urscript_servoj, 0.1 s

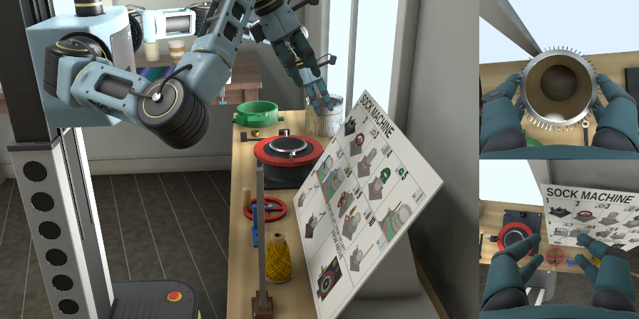R joints 75 42 -38 108 -112 115 -48, 515 -212 1086, 44 5 -90, 11 -99 0, 51, tips 19 -34 131, 19 34 131, -19 34 131, -19 -34 131. L joints 88 48 -97 79 -101 61 -60, 639 284 852, 40 -3 -92, -9 -100 0, 108, tips 20 61 130, 19 -64 131, -19 -58 132, -19 57 132. Torso joints 620. Base. Camera 405 -1119 1321, -2 91 -42, 100 0 -4
servoj([1.3106, 0.7260, -0.6565, 1.8883, -1.9596, 2.0150, -0.8453]) # right
rq_move(137) # right
set_thumb([0.019, -0.034, 0.131]) # right
set_index([0.019, 0.034, 0.131]) # right
set_middle([-0.019, 0.034, 0.131]) # right
set_ring([-0.019, -0.034, 0.131]) # right
servoj([1.5390, 0.8376, -1.6893, 1.3751, -1.7710, 1.0568, -1.0514]) # left
rq_move(8) # left
set_thumb([0.020, 0.061, 0.130]) # left
set_index([0.019, -0.064, 0.131]) # left
set_middle([-0.019, -0.058, 0.132]) # left
set_ring([-0.019, 0.057, 0.132]) # left
set_torso([0.620])
set_base([0.000, 0.000, 0.0000])

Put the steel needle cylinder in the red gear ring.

servoj([1.3094, 0.7294, -0.6531, 1.8943, -1.9566, 2.0165, -0.8430]) # right
servoj([1.5867, 0.8532, -1.6715, 1.4403, -1.7650, 1.1166, -1.0312]) # left
rq_move(42) # left
set_thumb([0.018, 0.008, 0.127]) # left
set_index([0.019, 0.016, 0.114]) # left
set_middle([-0.019, 0.017, 0.111]) # left
set_ring([-0.019, -0.018, 0.111]) # left
